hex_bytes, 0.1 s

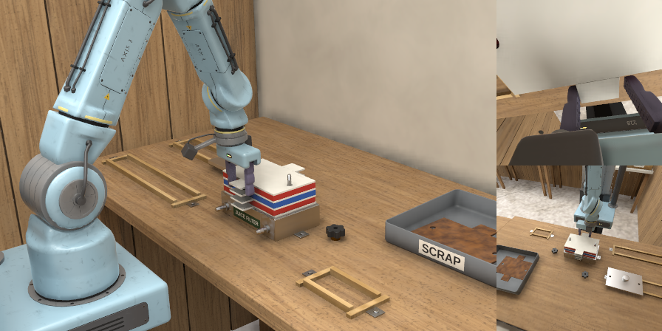R -57 533 1346, 1 100 1, 58 0 -82, 53. Base. Camera 634, -2 35 94, 100 5 0

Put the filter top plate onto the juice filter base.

8007F279A800800800323800800800
